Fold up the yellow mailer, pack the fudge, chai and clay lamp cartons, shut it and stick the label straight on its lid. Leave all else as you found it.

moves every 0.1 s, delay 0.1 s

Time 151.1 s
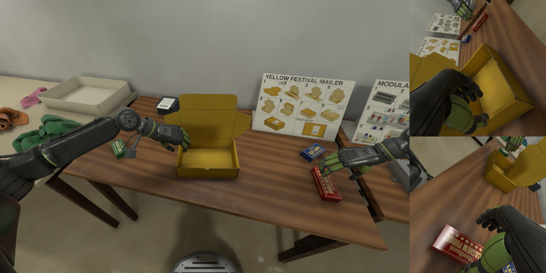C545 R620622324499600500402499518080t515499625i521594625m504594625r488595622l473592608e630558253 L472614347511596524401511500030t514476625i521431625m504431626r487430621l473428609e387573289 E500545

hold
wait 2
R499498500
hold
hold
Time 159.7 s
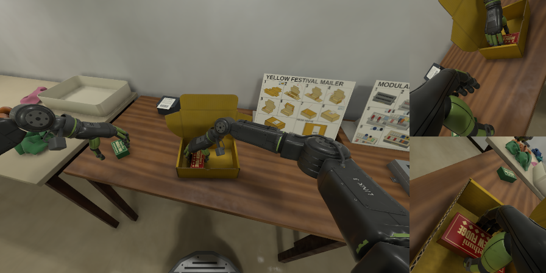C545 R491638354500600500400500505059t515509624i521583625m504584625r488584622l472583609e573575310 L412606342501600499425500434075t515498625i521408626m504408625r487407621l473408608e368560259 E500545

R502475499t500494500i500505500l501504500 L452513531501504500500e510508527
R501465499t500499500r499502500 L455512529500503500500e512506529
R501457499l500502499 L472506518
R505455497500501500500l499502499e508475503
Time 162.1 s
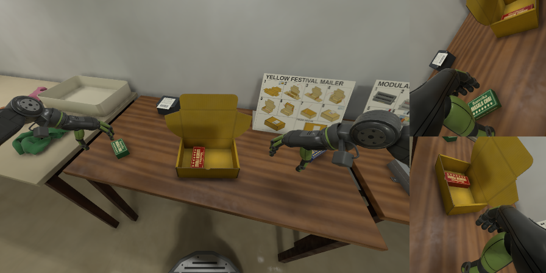C545 R564600326500600500430500571073t515503624i521590625m504590625r487591622l472593608e631552252 L391612356500600500422500438077t515499624i521408626m504407625r487407621l473408608e372562270 E500545

hold
hold
hold
B501500500
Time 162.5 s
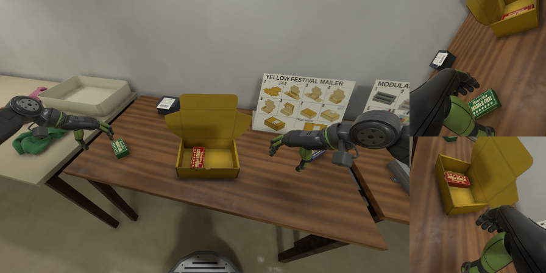C545 R564600326500600500430500571073t515503624i521590625m504590625r487591622l472593608e631552252 L390612356500600500422500438077t515499624i521408626m504407625r487407621l473408608e372562270 E500545

B509499498
B522498496
B532497494
B533497494
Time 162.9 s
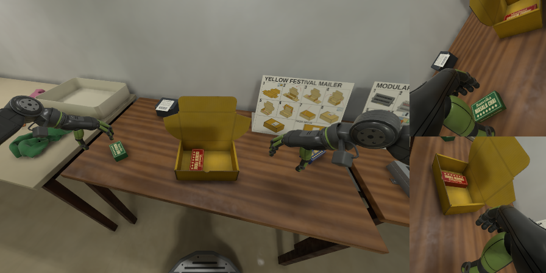C545 R564599327500600501430499571073t515503624i521590625m504590625r487591622l472593608e631553254 L390611357500600501422501438077t515499624i521408626m504407625r487407621l473408608e372563272 E500545

B525497496
B512499498
hold
hold
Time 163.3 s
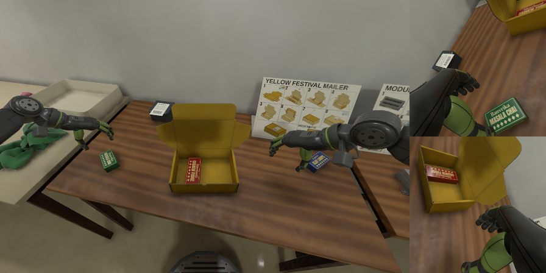C545 R564600324500600500430500571073t515503624i521590625m504590625r487591622l472593608e631552249 L390612354500600499421500438077t515499624i521408626m504407625r487407621l473408608e371562267 E500545

hold
hold
L502502505
hold
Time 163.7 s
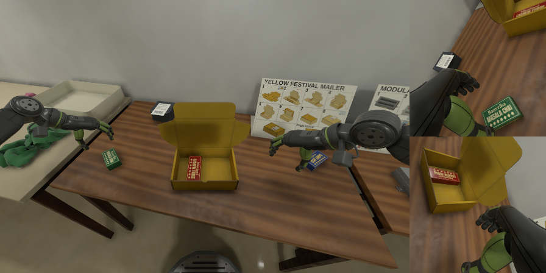C545 R564600326500600500430500571073t515503624i521590625m504590625r487591622l472593608e631552252 L390612356500600500421500438077t515499624i521408626m504407625r487407621l473408608e372562270 E500545

hold
hold
hold
L500518499
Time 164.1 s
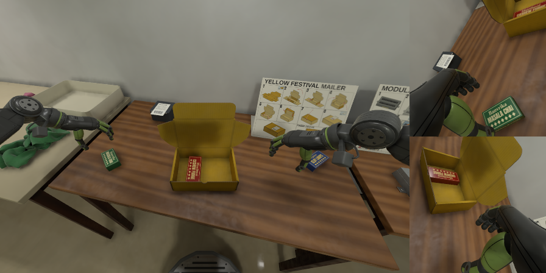C545 R564600326500600500430500571073t515503624i521590625m504590625r487591622l472593608e631552252 L390612356500600500422500438077t515499624i521408626m504407625r487407621l473408608e372562270 E500545

L500535500
R500500500 L500528499
hold
hold
